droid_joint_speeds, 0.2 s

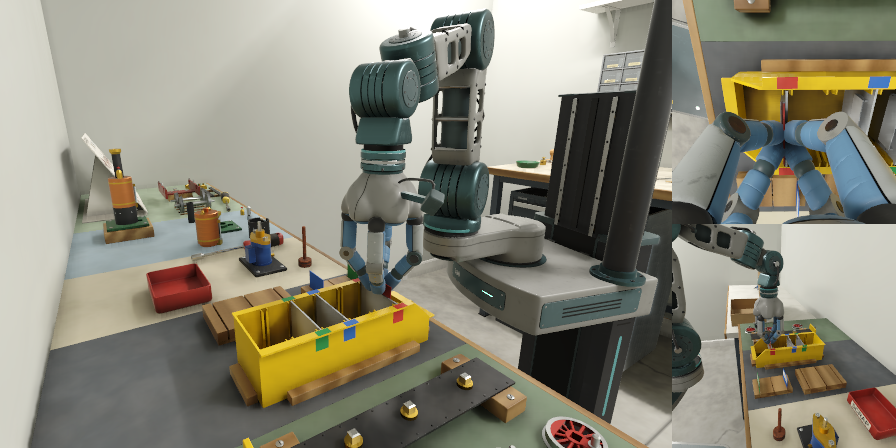R joints -8 -32 -4 119 1 64 68, 453 207 954, 1 0 -100, 87 -49 1, 3, tips 0 -11 156, 11 0 157, 0 11 157, -11 0 158. Torso joints 530. Base. Camera 644 684 1188, -25 -93 -28, -97 26 -1

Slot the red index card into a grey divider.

[0.00, 0.00, 0.01, 0.01, 0.00, -0.02, 0.00, 0.97, 0.000, -0.041, 0.015, 0.061, 0.000, 0.030, 0.005, 0.066, 0.030, -0.071, 0.000, 0.035, 0.000, 0.000, 0.000, 0.00]
